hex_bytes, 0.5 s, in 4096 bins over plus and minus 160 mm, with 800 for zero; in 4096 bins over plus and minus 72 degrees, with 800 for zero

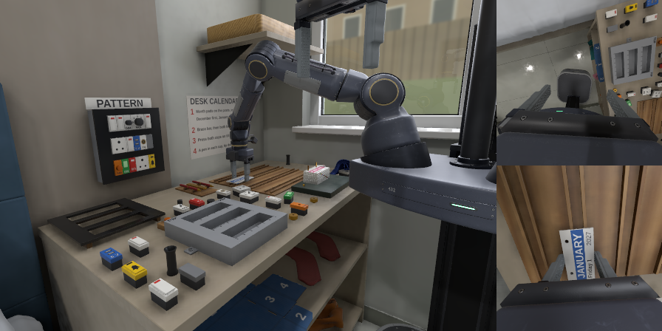R -40 287 1090, 0 100 0, 78 0 -63, 57. L 124 -54 419, 0 100 0, -54 0 84, 110. Base. Camera 1093, -1 21 98, 100 3 0

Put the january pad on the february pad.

928A4A50E80080080086A800800800800800800000800800800
